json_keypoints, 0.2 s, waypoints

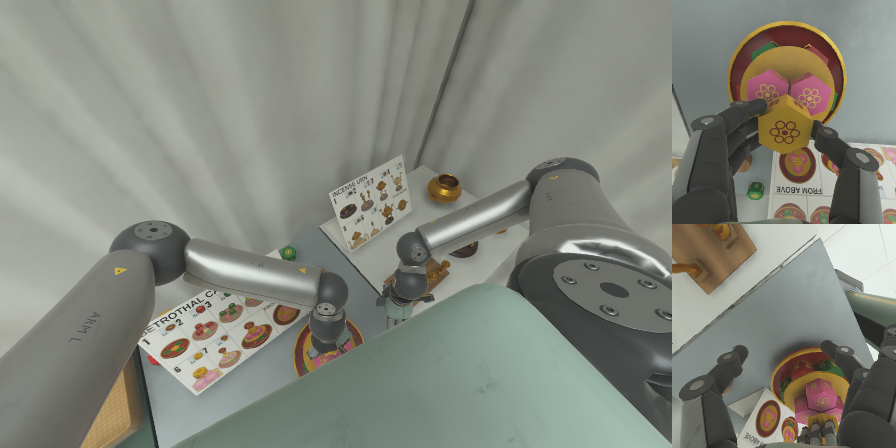R 242 -272 172, 1 0 -100, -95 31 -1, 83, tips 0 -51 145, 23 103 129, 0 49 147, -23 102 129. L 243 -71 178, 0 0 -100, -21 98 0, 52, tips 0 36 145, 23 -27 146, 0 -33 147, -23 -30 147. Base. Camera 122 -35 885, 56 -26 -79, -42 -91 0
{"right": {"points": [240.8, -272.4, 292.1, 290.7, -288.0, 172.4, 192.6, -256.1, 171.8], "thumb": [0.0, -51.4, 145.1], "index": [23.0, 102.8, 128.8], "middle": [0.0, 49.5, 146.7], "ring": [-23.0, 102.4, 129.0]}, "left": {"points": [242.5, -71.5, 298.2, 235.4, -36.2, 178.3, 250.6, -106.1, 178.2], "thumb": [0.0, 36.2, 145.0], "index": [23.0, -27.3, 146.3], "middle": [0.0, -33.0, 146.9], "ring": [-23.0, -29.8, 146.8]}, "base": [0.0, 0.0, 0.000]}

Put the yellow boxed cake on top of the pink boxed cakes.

{"right": {"points": [240.9, -270.8, 292.3, 291.1, -286.6, 172.6, 192.3, -254.5, 172.0], "thumb": [0.0, -52.0, 145.0], "index": [23.0, 102.8, 128.7], "middle": [0.0, 49.7, 146.6], "ring": [-23.0, 102.4, 128.9]}, "left": {"points": [242.5, -69.9, 298.6, 237.0, -41.7, 178.6, 249.2, -97.5, 178.6], "thumb": [0.0, 28.0, 143.9], "index": [23.0, -26.5, 146.1], "middle": [0.0, -25.8, 145.8], "ring": [-23.0, -25.7, 146.2]}, "base": [0.0, -0.1, 0.000]}
